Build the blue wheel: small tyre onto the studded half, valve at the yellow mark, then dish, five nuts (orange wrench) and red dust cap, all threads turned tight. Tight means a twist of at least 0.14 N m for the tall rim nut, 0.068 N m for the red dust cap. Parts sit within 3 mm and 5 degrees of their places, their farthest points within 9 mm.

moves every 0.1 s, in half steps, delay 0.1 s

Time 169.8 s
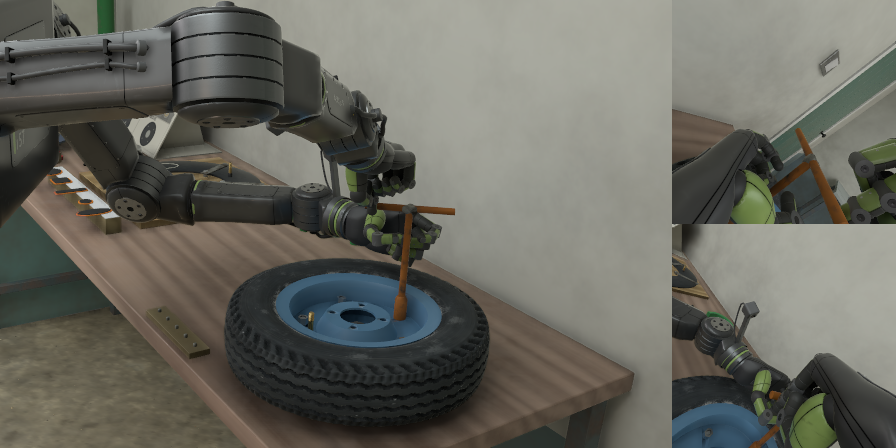C520 R520592524514595528542469585000t521544581i517547624m506544575r490540566l478539560e477530423 L533608525520502402402501480015t517474606i517432608m506456574r490460566l479461559e425610580

hold
Ri500502501
R497498503
R499498513
R500498521
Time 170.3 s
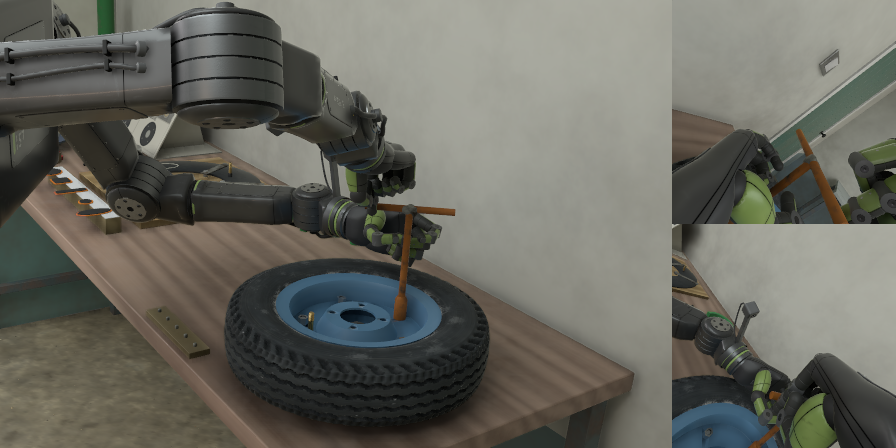C520 R520592524514595528542469585000t521544581i518547624m506544575r490540566l478539560e477530423 L533608525520502402402501480015t517474606i517432608m506456574r490460566l479461559e425610580

R498498515
hold
Ri499501500
hold
hold
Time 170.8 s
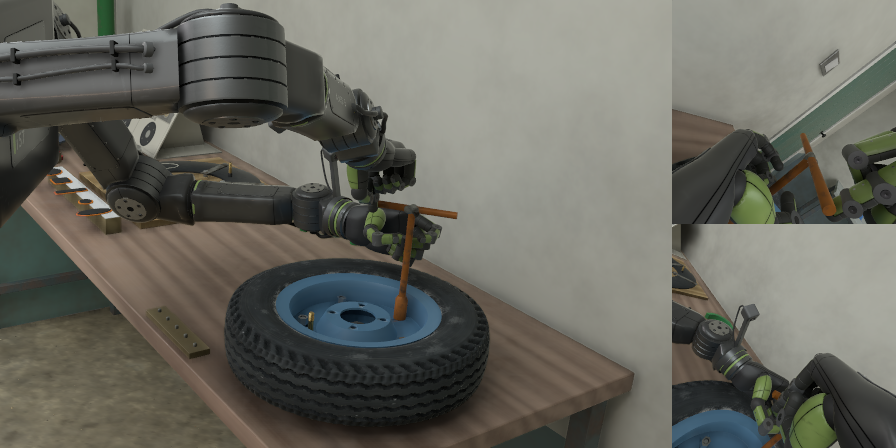C520 R520592527514595528542469585000t521544581i517547624m506544575r490540566l478539560e477531426 L533608525520502402402501480015t517474606i517432608m506456574r490460566l479461559e425610580

hold
R509498518i500502501
R519498536
R513498530i500502501
R503498512
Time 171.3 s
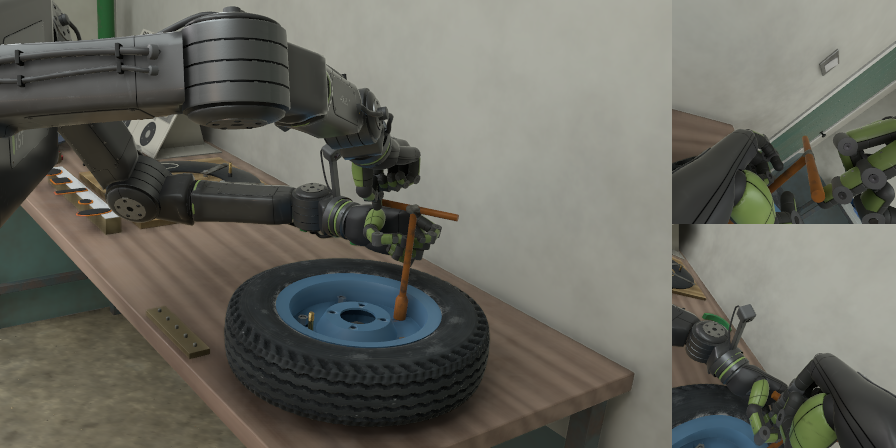C520 R523592530514595528542469585000t521544580i518546624m506544575r490540566l478539560e478532430 L533608525520502402402501480015t517474606i517432608m506456574r490460566l479461559e425610580

Ri499502501
hold
hold
Ri500501500
R508498506i500499500
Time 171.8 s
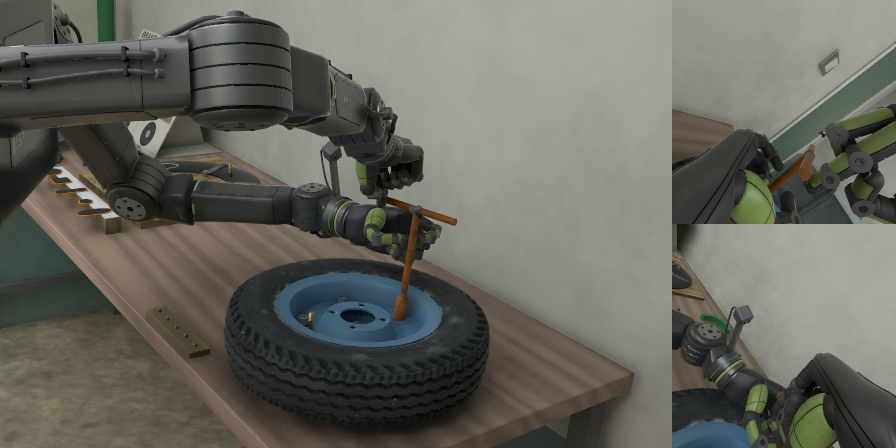C520 R523592532514595528542469585000t521544581i517548625m506544575r490540566l478539560e478533431 L533608525520502402402501480015t517474606i517432608m506456574r490460566l479461559e425610580

R528498517
R530498519500502500500
R515498510i499502501
R502498501
Ri499505502
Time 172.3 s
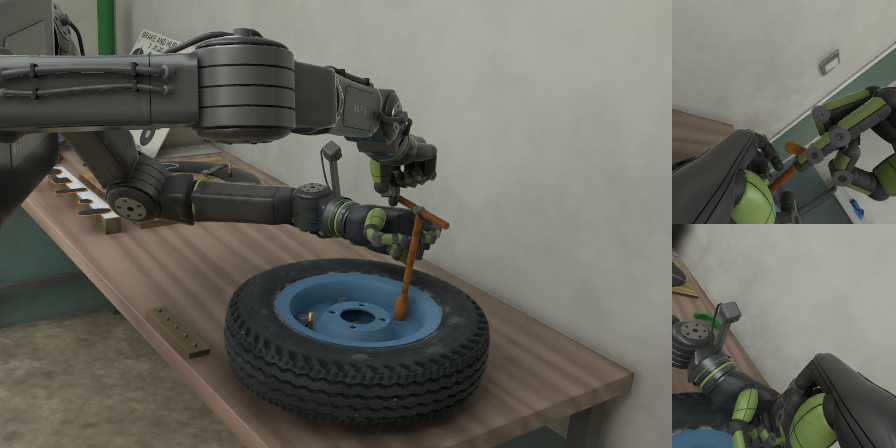C520 R528592535514595527543469585000t521544581i518545623m506544575r490540566l478539560e479537435 L533608525520502402402501480015t517474606i517432608m506456574r490460566l479461559e425610580

hold
R512498499i499505502
R534498501
R538498502
hold
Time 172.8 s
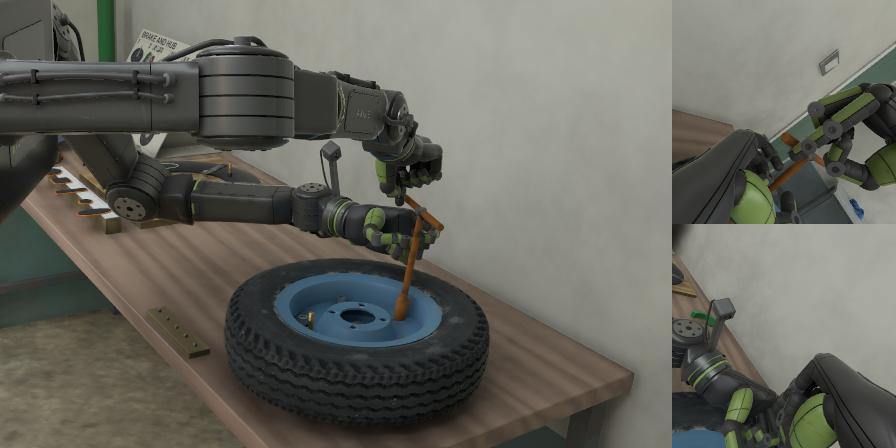C520 R531592535514595527543469585000t521544581i517547624m506544575r490540566l478539560e479540436 L533608525520502402402501480015t517474606i517432608m506456574r490460566l479461559e425610580

Ri499506502
hold
Ri498507502
R498498499i498508502 L499498496498500501500
R489498499e501486502 L498500492496500499500
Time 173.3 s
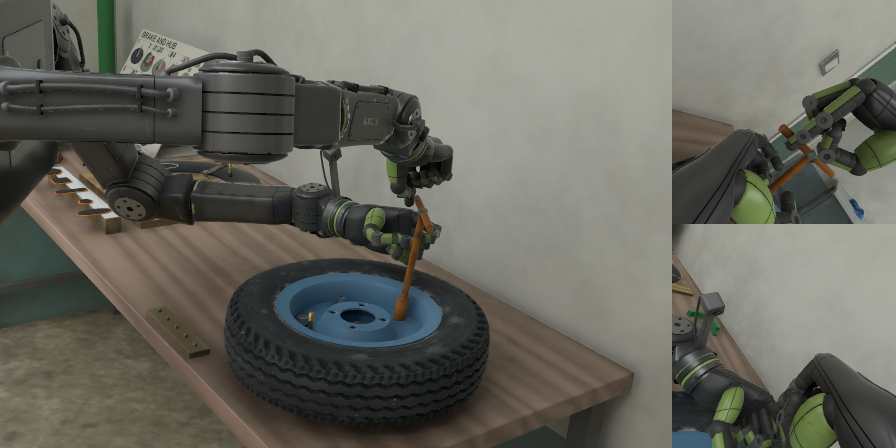C520 R534592536514595528543469585000t521544581i517546624m506544575r490540566l478539560e479542438 L533608525520502402402501480015t517474606i517432608m506456574r490460566l479461559e425610580

R485496498i498508502 L497502490494500500500
R482496497i498508502 L495502489493500498500
R482500497i499505502 L495500491495500497500t500495500i500505500
R482498497i500499500
R484496496i501496499 Li500505500
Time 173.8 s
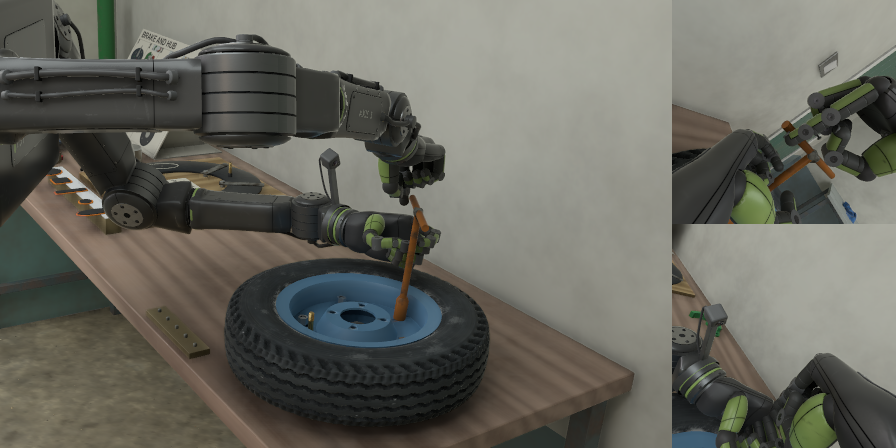C520 R531592536514595528543469585000t521544581i516553626m506544575r490540566l478539560e479538437 L532609523520497402402501480012t517472606i517434608m506456574r490460566l479461559e424612576

R486496496 Li501505500
R486498496 Li501505500
R484498494 Lt501498500i501505500
R480484489 Lt500497500i500505500
R473462485 Lt500496500i500505500
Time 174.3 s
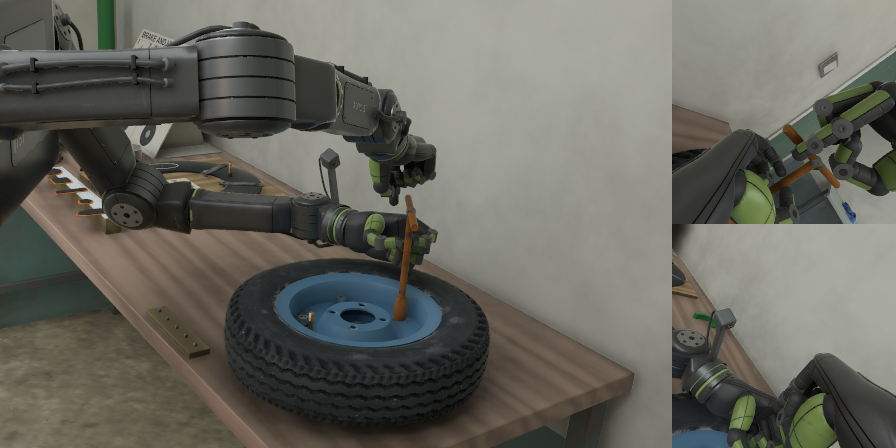C520 R528592535514595528543469585000t521544581i517548625m506544575r490540566l478539560e479536435 L532609523520497402402501480004t517468606i519441608m506456574r490460566l479461559e424612575

R472438481 Lt500496500i500505500
R475424476e489456470 Lt500500499i500502499
R475436457e485458454 Lt501498498i501504497m500500498r500500498l500500499
R467464428e482472428 Lt501495496i501506495m500500497r500500497l500500497
R460488403e476482407 Lm500500497
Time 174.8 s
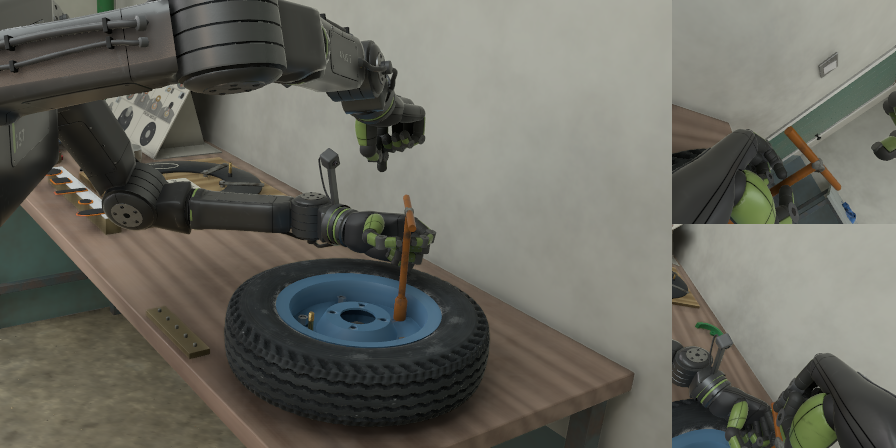C520 R521577527515595528543469585000t521544581i517548625m506544575r490540566l478539560e476524427 L532609523520497402402501480002t517467607i519444608m506456573r490460565l479461559e424612575

R458494394e468488401 Lm500500497r500500497l501500497
R458496395e462494403 Lm500500497r500500497l501499497
R457496398e456502402 Lm500500497
R465496420 Lm500500497r500500497l500500498
R481498462 Lm500500497l500500498
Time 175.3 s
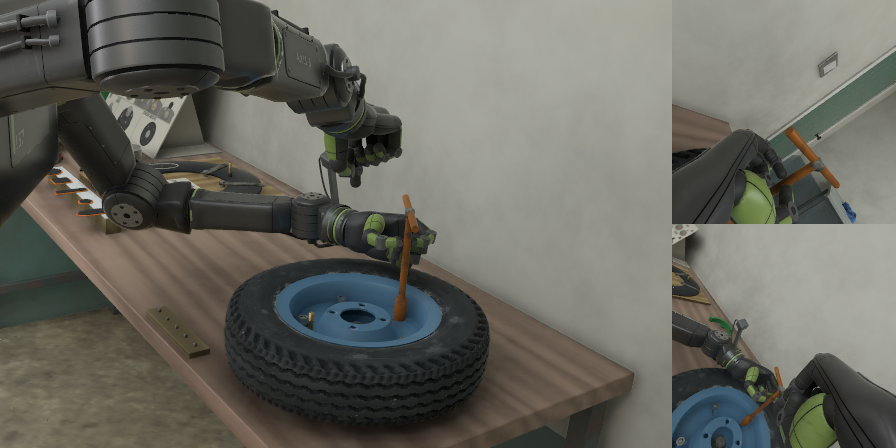C520 R511576500515595528543468584000t521544581i517548625m506544575r490540566l478539560e466520401 L532609523520497402402501480002t517467607i518443608m506456568r490460561l479460554e424612576

Li501506497m500500497r500499497l500500498
hold
Lm500500497r500499498l500499499
R496498501
R493498491
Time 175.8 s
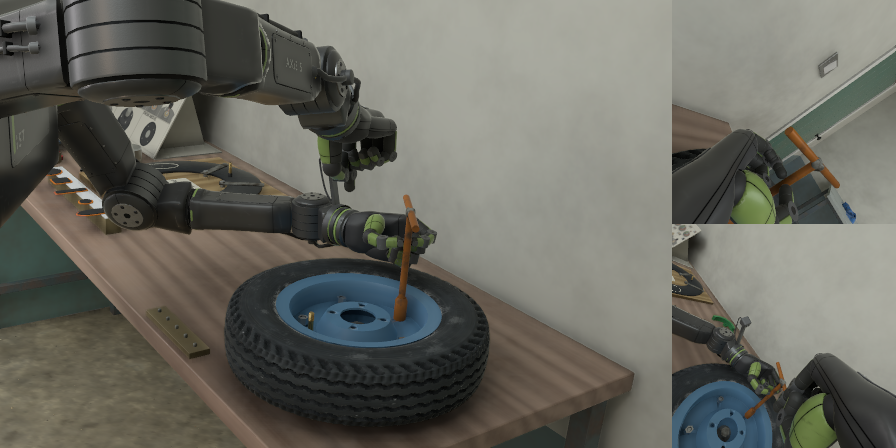C520 R510576498514595528543469585000t521544581i517548625m506544575r490540566l478539560e464521396 L532609523520497402402501480002t518467607i518443608m506456564r490459557l479460552e424612575

R480496460 L496494501498500501500m500499499r499499499l500499499
R470498430 L497490503496500501500
R470504430 L496480501
R478510450 L496472499r500499499e506490515
R487518477 L498466501e508486521
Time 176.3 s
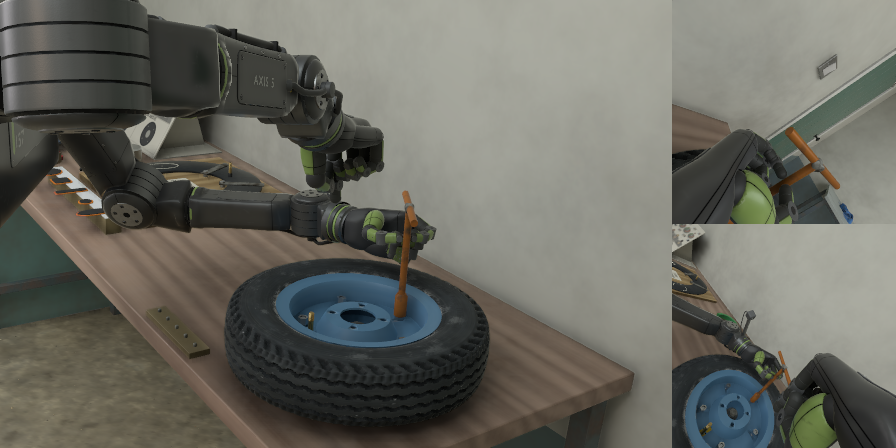C520 R504577485515595528543468585000t521544581i517548625m506544575r490540566l478539560e457524386 L532606523520496402402500480002t517466607i518443608m506455563r490458556l478459551e424612576

R495522495 L496462499e507484525
R497516503 L488466493504500505500
L474476482505502511500
L461488473509500518500
L454498469512500520500
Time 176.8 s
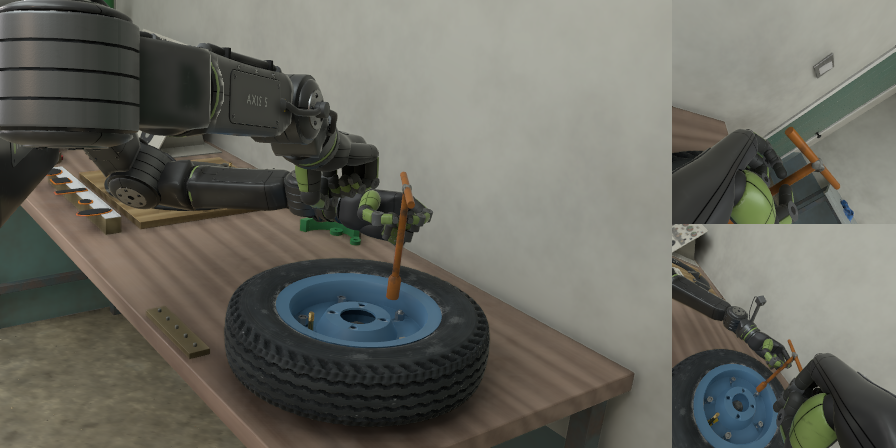C520 R504580484514595528543469585000t521544581i517548625m506544575r490540566l478539560e455526383 L529599521520499402402495481002t517466607i518443608m506455563r490457556l478459551e424606586

L458500475509500518500e511434568
L462502477507502517500
L467500478506500515500
L461502473509500516500
R498498499 L456502469510500520500
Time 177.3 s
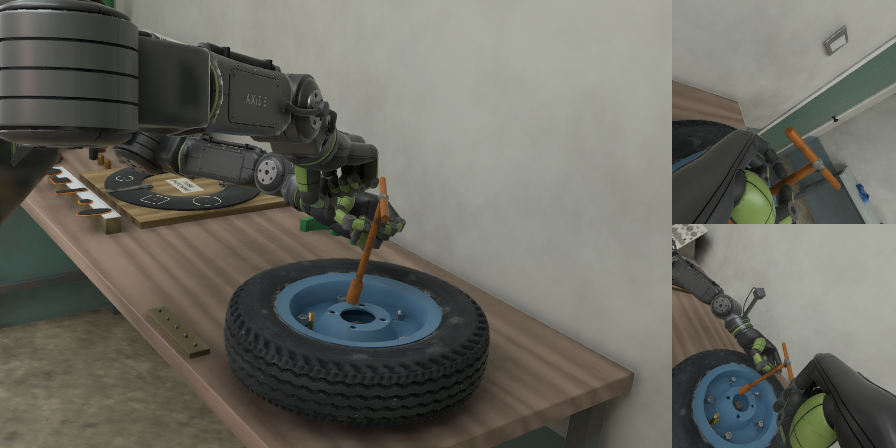C520 R504580484514595528543469585000t521544581i517548625m506544575r490540566l478539560e455526383 L519600514519510402404482480002t517466606i518443608m506455563r490457556l478459551e424596599

L454502469510500520500
L456506471510500520500
L473516478512500520500
L494526485509500518500
L502520491505500511500
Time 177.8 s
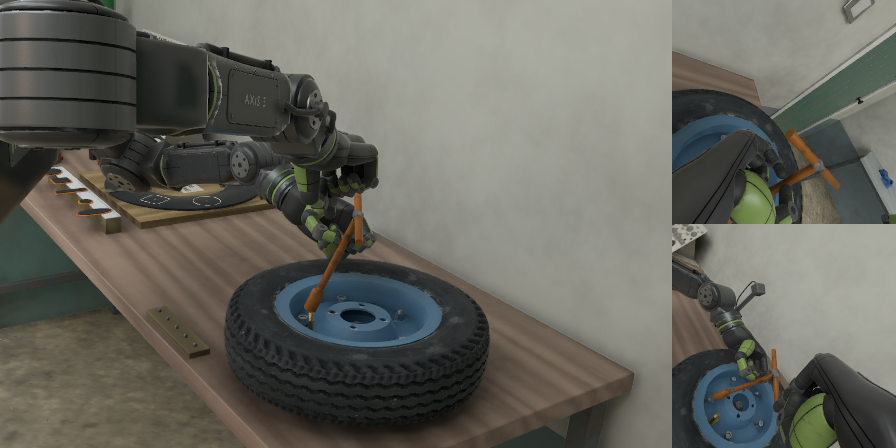C520 R504580484514595528543469585000t521544581i517548625m506544575r490540566l478539560e455526383 L509604508516523404409467477002t517466606i518443608m506455563r490457556l478459551e420603594

L501508498
hold
hold
hold
hold
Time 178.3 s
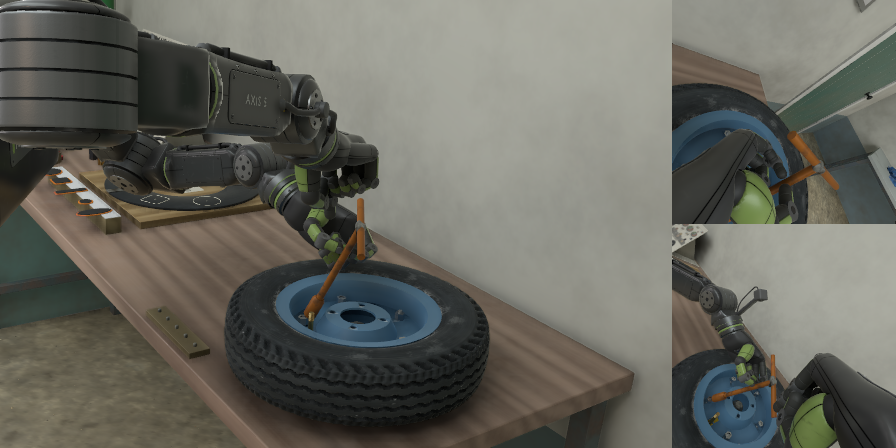C520 R504580484514595528543469585000t521544581i517548625m506544575r490540566l478539560e455526383 L510606507515525404410464476002t517466606i518443609m506455563r490457556l478459551e421603593

R498498501
R499498502
hold
hold
hold
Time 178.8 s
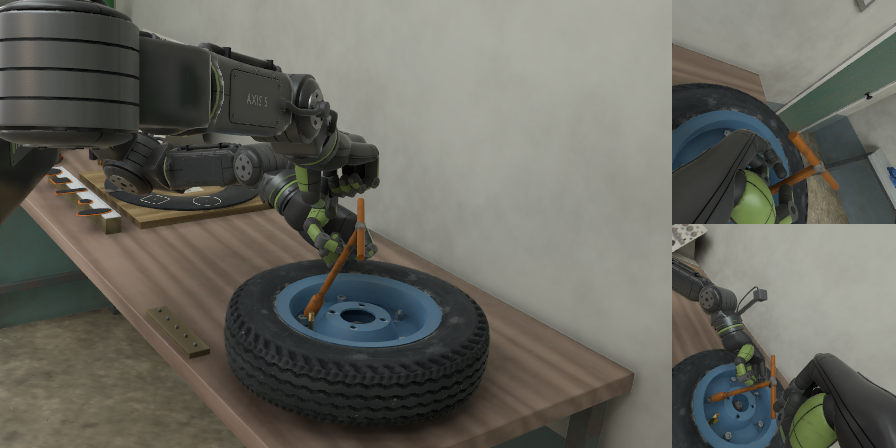C520 R504580484514595528543469585000t521544581i517548625m506544575r490540566l478539560e455526384 L510606507515525404410464476002t517466606i518443609m506455563r490457556l478459551e421603593

L500500500498500509500
L504502499494500516500
L504504499495500512500
L500504500
L494502502
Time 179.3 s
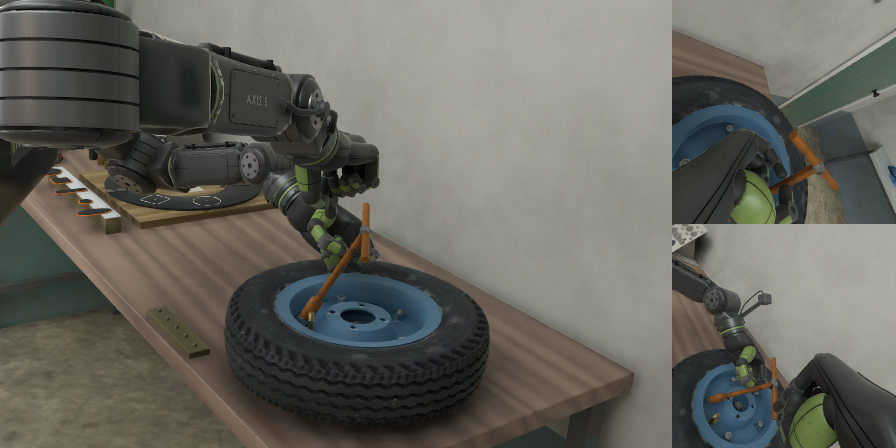C520 R504580484514595528543469585000t521544581i517548625m506544575r490540566l478539560e455526384 L511608507513523404413457477002t517466606i518443609m506455563r490457556l478459551e423603592

L491498505
L491496505
L491496505
L489496505499500496500
L487496506496500493500
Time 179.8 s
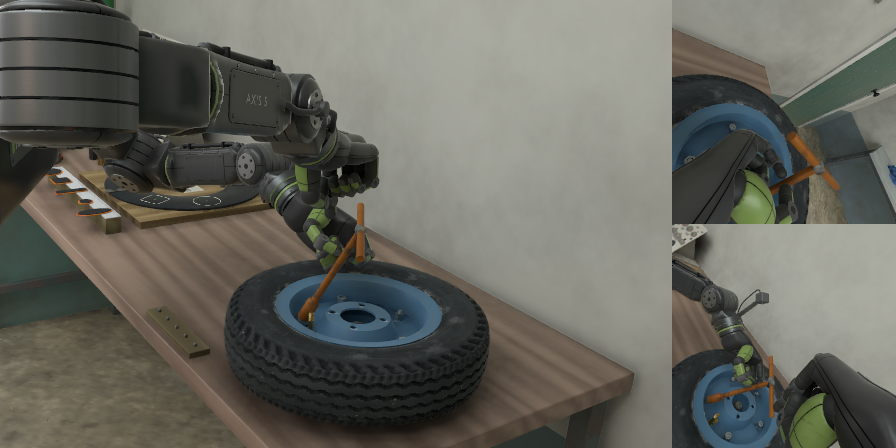C520 R504580484514595528543469585000t521544581i517548625m506544575r490540566l478539560e455526384 L509608508514523404413457477002t517466606i518443609m506455563r490457556l478459551e421603593

L482496509492500486500
L477494513488500479500
L473494514487500475500
L471494514484500473500
L471496514484500471500
